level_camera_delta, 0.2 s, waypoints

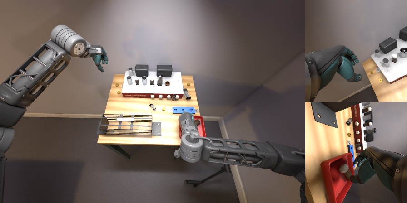R 196 587 227, 61 73 29, -41 -2 91, 41, tips 15 19 124, 24 75 125, 6 75 125, -10 42 62. L -248 432 471, 0 100 0, -2 0 -100, 40, tips 15 -19 124, 24 -74 126, 7 -74 126, -10 -40 66. Head 1 59. Camera 649, 0 86 51, 100 0 0

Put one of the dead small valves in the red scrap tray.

R478463530499503502499t500501500i500500500m500500500r500498504 L498499500500500501501t500500500i500500500m500500500r500500500 E499500
